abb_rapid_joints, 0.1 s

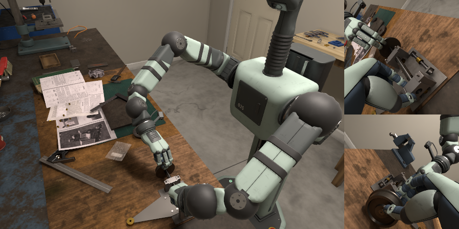R joints 125 5 22 78 -44 -37 -60, 508 55 962, 0 30 -95, -17 94 29, 12, tips 20 25 105, 20 50 103, 5 48 101, -8 34 55. L joints 135 19 -5 83 -45 -52 -71, 518 206 943, 0 0 -100, 1 100 0, 6, tips 13 -25 105, 13 -48 105, 5 -38 53, -9 -37 46. Torso joints 655. Base. Camera 711 519 1544, -36 -71 -60, -90 45 0
T_ROB_R: MoveAbsJ [124.7,4.5,22.4,78.3,-43.8,-37.4,-60.4], vmax, fine, tool0;
T_ROB_R: g_MoveTo 11.5;
T_ROB_R: Set_thumb [19.5,25.0,105.3];
T_ROB_R: Set_index [19.7,50.1,102.8];
T_ROB_R: Set_middle [4.7,48.2,101.0];
T_ROB_R: Set_ring [-8.3,34.1,55.5];
T_ROB_L: MoveAbsJ [135.0,18.8,-4.5,82.8,-44.5,-52.3,-70.9], vmax, fine, tool0;
T_ROB_L: g_MoveTo 6.0;
T_ROB_L: Set_thumb [12.9,-24.7,104.6];
T_ROB_L: Set_index [13.4,-48.5,105.2];
T_ROB_L: Set_middle [5.5,-38.1,52.8];
T_ROB_L: Set_ring [-8.8,-36.5,46.5];
Set_torso [654.5];
Set_base [0.0,0.0,0.0];

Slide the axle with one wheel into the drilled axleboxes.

T_ROB_R: MoveAbsJ [124.3,4.5,22.6,78.3,-44.0,-36.7,-60.7], vmax, fine, tool0;
T_ROB_R: g_MoveTo 0.0;
T_ROB_R: Set_thumb [17.6,51.0,95.3];
T_ROB_R: Set_index [17.8,38.8,97.8];
T_ROB_R: Set_middle [4.3,38.2,95.1];
T_ROB_R: Set_ring [-8.3,34.2,55.5];
T_ROB_L: MoveAbsJ [135.3,18.8,-4.4,82.9,-44.6,-52.4,-70.7], vmax, fine, tool0;
T_ROB_L: g_MoveTo 0.0;
T_ROB_L: Set_thumb [16.0,-53.2,92.4];
T_ROB_L: Set_index [18.3,-23.7,92.2];
T_ROB_L: Set_middle [5.5,-38.1,52.7];
T_ROB_L: Set_ring [-8.8,-36.5,46.4];
